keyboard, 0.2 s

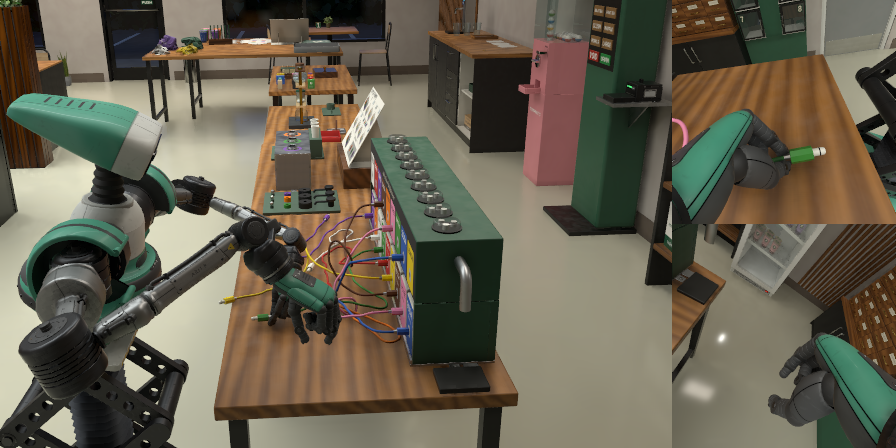R -43 611 1054, 1 100 0, 99 -1 -13, 14, tips 15 27 124, 15 67 125, 7 43 74, -10 40 66, -21 39 59. L -177 859 1564, -42 89 -19, -35 4 93, 0, tips 10 -45 123, 17 -50 125, 6 -45 63, -10 -43 56, -22 -42 50. Base. Camera 875, -1 36 93, 100 2 0

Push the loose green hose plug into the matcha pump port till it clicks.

L> f1 thumb 0 -5 -3 index 1 5 -3
